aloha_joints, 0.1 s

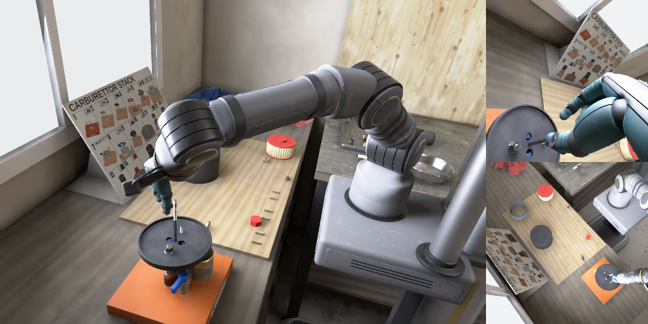R joints -65 47 -21 53 -25 88 92, 448 349 1067, -1 -10 -100, 74 -67 5, 11, tips 12 23 105, 12 56 105, 6 36 62. Torso joints 586. Base. Camera 209 779 1430, 21 -84 -49, -95 -29 9
[-1.127, 0.829, -0.359, 0.920, -0.435, 1.530, 1.613, 0.14, 0.012, 0.023, 0.105, 0.012, 0.056, 0.105, 0.006, 0.036, 0.062, 0.586, 0.000, 0.000, 0.000]

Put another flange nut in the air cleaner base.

[-1.143, 0.715, -0.364, 1.063, -0.459, 1.451, 1.584, 0.14, 0.012, 0.023, 0.105, 0.013, 0.057, 0.105, 0.005, 0.036, 0.062, 0.586, 0.000, 0.000, 0.000]
